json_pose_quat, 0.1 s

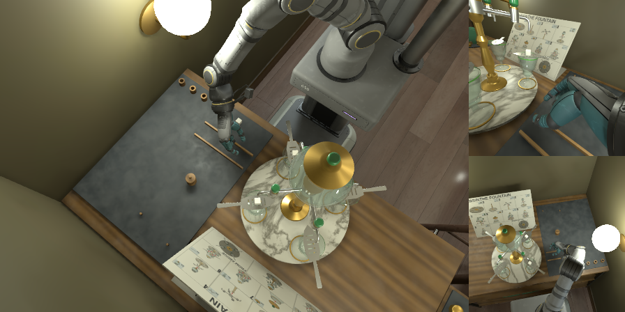R 437 -99 113, -10 56 -82, 98 20 2, 21, tips 12 16 104, 13 63 105, 5 37 62. Base. Camera 743 117 1044, -27 -21 -94, -60 80 0
{"arm": {"position": [0.437, -0.099, 0.113], "rotation": [0.227, -0.600, -0.742, -0.196], "gripper": 0.021, "thumb": [0.012, 0.016, 0.104], "index": [0.013, 0.063, 0.105], "middle": [0.005, 0.037, 0.062]}, "base": [0.000, 0.000, 0.000]}

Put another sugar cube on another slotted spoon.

{"arm": {"position": [0.385, -0.141, 0.089], "rotation": [0.216, -0.646, -0.703, -0.204], "gripper": 0.022, "index": [0.012, 0.063, 0.105]}}
